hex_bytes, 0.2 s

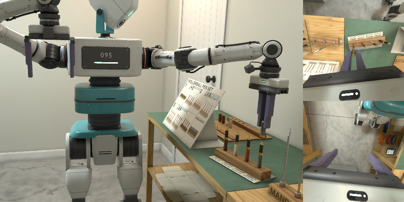R -347 135 1039, 0 100 0, 98 0 20, 128. L 404 283 1004, 0 100 0, -46 0 89, 16. Base. Camera 486, 1 21 98, 100 -3 0

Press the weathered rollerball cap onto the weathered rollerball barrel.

800800800800800800000800800800800800800FF6800800800
